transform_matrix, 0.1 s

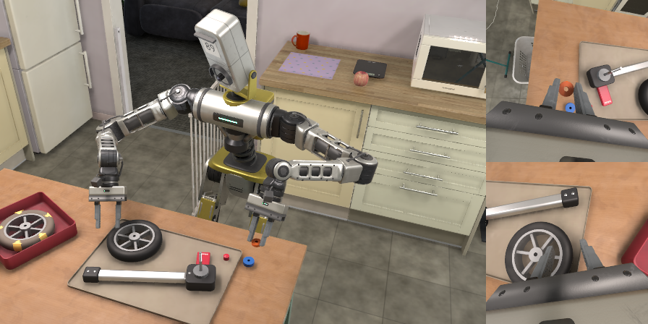R 570 -193 81, 54 29 -79, 48 -88 1, 49. L 504 289 168, 59 -2 -81, -3 -100 0, 28. Base. Camera 1440 645 1118, -76 -33 -56, -42 91 4
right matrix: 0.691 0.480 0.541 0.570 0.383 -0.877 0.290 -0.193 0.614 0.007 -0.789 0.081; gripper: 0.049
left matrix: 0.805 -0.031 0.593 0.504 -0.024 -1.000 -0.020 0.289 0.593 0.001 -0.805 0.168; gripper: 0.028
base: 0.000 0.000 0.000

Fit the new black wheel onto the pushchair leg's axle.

right matrix: 0.639 0.591 0.492 0.554 0.467 -0.807 0.361 -0.145 0.611 -0.001 -0.792 0.080
left matrix: 0.805 -0.031 0.593 0.504 -0.024 -1.000 -0.020 0.289 0.593 0.002 -0.805 0.168; gripper: 0.018
